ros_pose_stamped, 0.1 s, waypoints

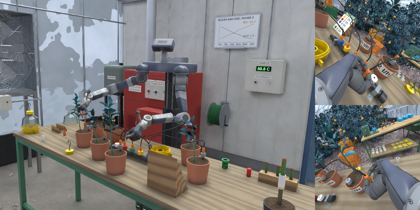R 687 -249 193, 22 81 -54, 97 -26 0, 2, tips 18 34 106, 18 58 108, 6 46 62, -10 44 56, -22 42 51. L 641 160 102, 78 -45 -44, -50 -87 0, 2, tips 20 -35 106, 19 -58 107, 6 -45 63, -11 -43 56, -22 -42 51. Base. Camera 1783 1368 624, -76 -62 -18, -64 77 3
right_pose: {position: {x: 0.6869, y: -0.2485, z: 0.1930}, orientation: {x: -0.696, y: -0.535, z: -0.380, w: 0.292}}
right_gripper: {position: 0.0021}
right_thumb: {thumb_x: 0.0175, thumb_y: 0.0345, thumb_z: 0.1057}
right_index: {index_x: 0.0185, index_y: 0.0576, index_z: 0.1077}
right_middle: {middle_x: 0.0064, middle_y: 0.0456, middle_z: 0.0625}
right_ring: {ring_x: -0.0101, ring_y: 0.0436, ring_z: 0.0555}
right_little: {little_x: -0.0223, little_y: 0.0420, little_z: 0.0507}
left_pose: {position: {x: 0.6413, y: 0.1604, z: 0.1016}, orientation: {x: 0.819, y: -0.218, z: 0.512, w: 0.136}}
left_gripper: {position: 0.0017}
left_thumb: {thumb_x: 0.0199, thumb_y: -0.0348, thumb_z: 0.1061}
left_index: {index_x: 0.0188, index_y: -0.0578, index_z: 0.1071}
left_middle: {middle_x: 0.0063, middle_y: -0.0452, middle_z: 0.0627}
left_ring: {ring_x: -0.0106, ring_y: -0.0433, ring_z: 0.0559}
left_little: {little_x: -0.0222, little_y: -0.0415, little_z: 0.0507}
base: {forward: 0.0000, left: 0.0000, turn_left: 0.000}

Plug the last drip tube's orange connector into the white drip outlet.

right_pose: {position: {x: 0.6866, y: -0.2484, z: 0.1937}, orientation: {x: -0.696, y: -0.535, z: -0.380, w: 0.292}}
right_gripper: {position: 0.0002}
right_thumb: {thumb_x: 0.0189, thumb_y: 0.0454, thumb_z: 0.1001}
right_index: {index_x: 0.0210, index_y: 0.0453, index_z: 0.1000}
right_middle: {middle_x: 0.0064, middle_y: 0.0457, middle_z: 0.0617}
right_ring: {ring_x: -0.0103, ring_y: 0.0437, ring_z: 0.0547}
right_little: {little_x: -0.0219, little_y: 0.0419, little_z: 0.0510}
left_pose: {position: {x: 0.6413, y: 0.1601, z: 0.1026}, orientation: {x: 0.820, y: -0.223, z: 0.509, w: 0.138}}
left_gripper: {position: 0.0000}
left_thumb: {thumb_x: 0.0197, thumb_y: -0.0447, thumb_z: 0.1013}
left_index: {index_x: 0.0207, index_y: -0.0477, index_z: 0.1009}
left_middle: {middle_x: 0.0063, middle_y: -0.0452, middle_z: 0.0628}
left_ring: {ring_x: -0.0100, ring_y: -0.0433, ring_z: 0.0558}
left_little: {little_x: -0.0215, little_y: -0.0416, little_z: 0.0504}
base: {forward: -0.0004, left: 0.0000, turn_left: -0.001}
